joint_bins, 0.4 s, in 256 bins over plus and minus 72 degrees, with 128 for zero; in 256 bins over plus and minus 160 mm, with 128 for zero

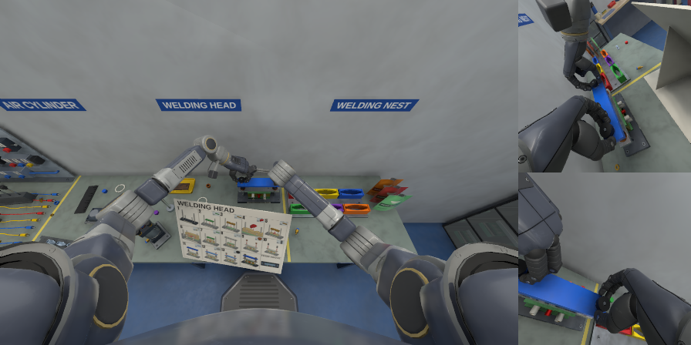R joints 22 30 -65 84 -3 -75 56, 534 -76 168, -1 0 -100, 98 -18 -1, 26, tips 15 26 124, 24 68 125, 7 67 125, -10 39 59, -22 40 53. L joints 28 52 -72 59 83 -67 -69, 534 80 168, 0 1 -100, -6 100 1, 25, tips 18 -27 124, 23 -66 125, 6 -67 125, -10 -42 57, -22 -41 53. Torso joints 770. Base. Head 0 54. Camera 110 1 821, 58 0 -82, 0 -100 0

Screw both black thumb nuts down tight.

153 141 112 124 191 159 40 66 128 128 128 128 128 128 128 128 128 128 128 128 128 128 128 145 111 118 162 65 150 227 63 128 128 128 128 128 128 128 128 128 128 128 128 128 128 128 128 128 128 128 128 128
